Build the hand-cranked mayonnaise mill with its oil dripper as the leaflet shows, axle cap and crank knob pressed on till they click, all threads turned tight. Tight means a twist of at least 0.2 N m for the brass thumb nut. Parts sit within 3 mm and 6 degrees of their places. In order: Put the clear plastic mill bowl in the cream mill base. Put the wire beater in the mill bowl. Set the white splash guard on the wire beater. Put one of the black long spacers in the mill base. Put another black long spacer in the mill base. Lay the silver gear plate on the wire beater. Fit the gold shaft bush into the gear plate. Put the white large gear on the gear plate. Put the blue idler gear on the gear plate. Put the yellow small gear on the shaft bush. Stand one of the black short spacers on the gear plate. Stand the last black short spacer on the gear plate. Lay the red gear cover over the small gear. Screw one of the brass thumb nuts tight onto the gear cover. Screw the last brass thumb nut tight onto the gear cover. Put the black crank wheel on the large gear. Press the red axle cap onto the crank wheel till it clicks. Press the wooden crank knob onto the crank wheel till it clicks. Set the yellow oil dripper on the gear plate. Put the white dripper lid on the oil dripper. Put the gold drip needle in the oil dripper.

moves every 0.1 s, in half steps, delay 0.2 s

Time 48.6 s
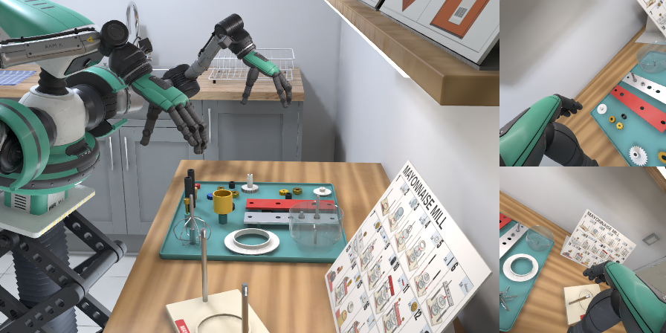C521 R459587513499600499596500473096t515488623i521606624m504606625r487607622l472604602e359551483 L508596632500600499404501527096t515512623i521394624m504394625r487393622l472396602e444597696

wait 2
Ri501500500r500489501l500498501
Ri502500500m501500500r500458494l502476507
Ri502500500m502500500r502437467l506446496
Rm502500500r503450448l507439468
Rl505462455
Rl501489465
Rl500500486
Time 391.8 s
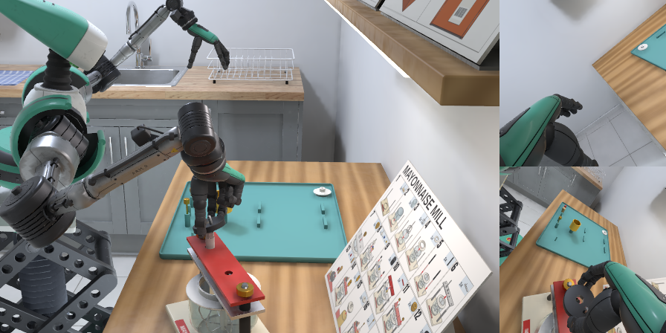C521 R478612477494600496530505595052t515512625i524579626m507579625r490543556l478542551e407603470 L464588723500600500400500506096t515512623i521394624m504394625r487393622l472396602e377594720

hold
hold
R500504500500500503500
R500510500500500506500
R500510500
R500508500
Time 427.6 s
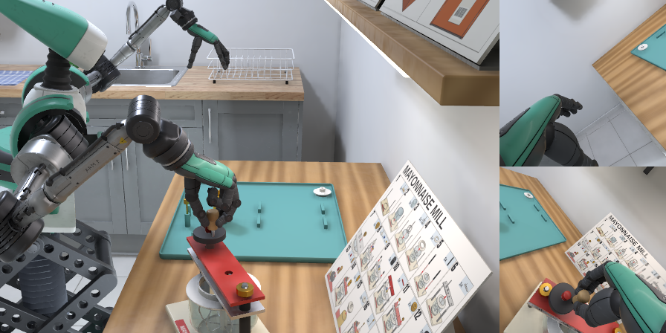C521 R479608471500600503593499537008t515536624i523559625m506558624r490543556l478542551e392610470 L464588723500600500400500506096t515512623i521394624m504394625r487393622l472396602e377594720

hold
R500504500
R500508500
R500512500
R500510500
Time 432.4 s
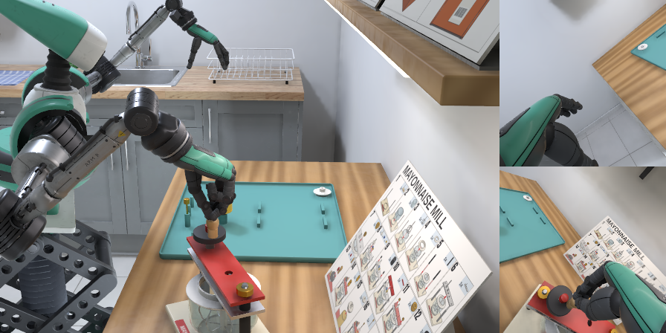C521 R479605471501600503593498536000t515543624i524550625m507548624r490540561l479540555e394610470 L464588723500600500400500506096t515512623i521394624m504394625r487393622l472396602e377594720

Rt504526487i497487494m500489494r500501498l500501498
Rt504525488m501490494r500501498l500501498
Ri496490496
Rt504520490i497489495r500501499l500501499
Rl500501499
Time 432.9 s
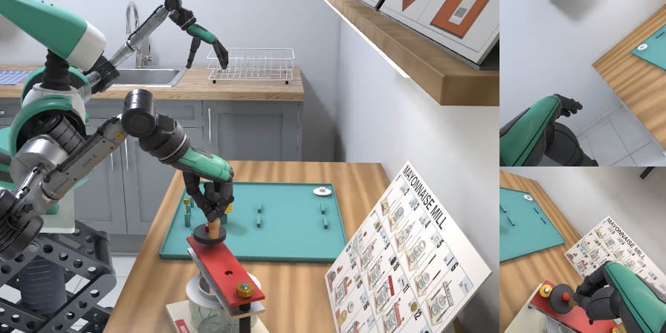C521 R478605472501600503593498537000t514549621i523548624m504547623r490541558l479540552e393610470 L463588723501600500400501506096t515512623i521394624m504394625r487393622l472396602e377594720

R506526497r499501499
R504530499r499501499
hold
Rr500501499
R507530499
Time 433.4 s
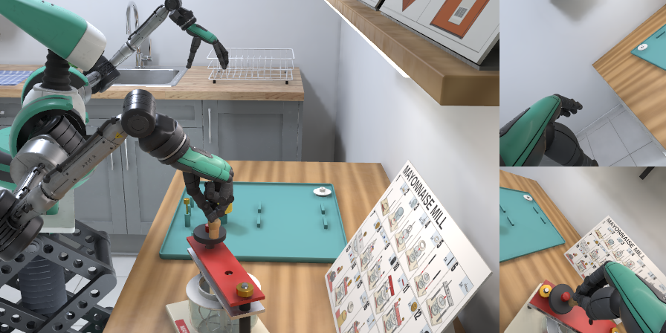C521 R478605471502600503593497536000t514549621i523548625m505547623r490542556l478542551e393610470 L463588723501600500400501506096t515512623i521394624m504394625r487393622l472396602e377594720

hold
R507528499i497489495
R507520499t503510495i499497498m501497497r500499502l500499501
R507510499t501492501i500509501m501510501r500498507l500499503
R507500499t500478503i500517501m501516502r500498506l501497506
R507492499t500477504i500516501m501514502l501498507
R507490499i500513501m501516503r500500502
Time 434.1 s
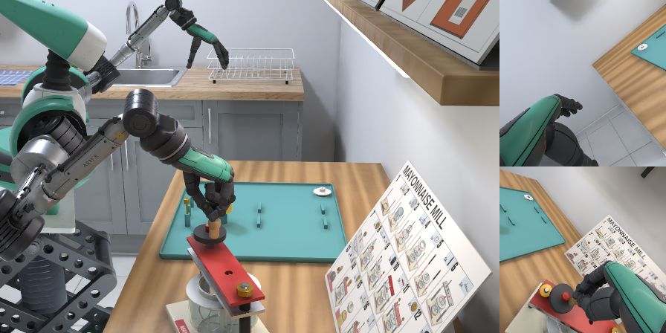C521 R478605471500600503593499537000t515548620i524551624m505550622r490541560l478541553e393610470 L464588723500600500400500506096t515512623i521394624m504394625r487393622l472396602e377594720

R503496500i499506500r500500502
R499508499r500500502
R499518499i500501500r500500502
R500524500r500500502
R501524501
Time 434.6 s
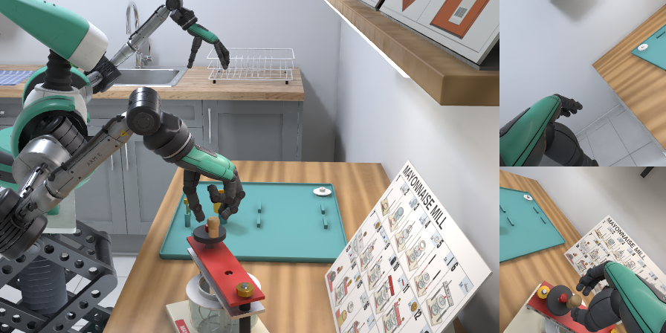C521 R479605471500600503593499537026t515526625i523568625m506567625r490540564l479539559e394609470 L464588723500600500400500506096t515512623i521394624m504394625r487393622l472396602e377594720

R500524500
R500520500
R499512501
hold
hold
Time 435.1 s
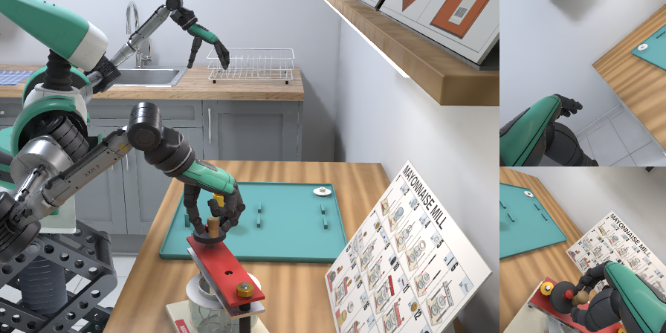C521 R479611471500600503593499537027t515526625i524568625m506568625r490540566l479539559e391611470 L464588723500600500400500506096t515512623i521394624m504394625r487393622l472396602e377594720

hold
Rt500507500i500495500m500495500
hold
Ri500495500m500495500
Rt500506499i500495500m500495500
Rt500505500i500495500m500495500
Rt500505500i500495500m500495500
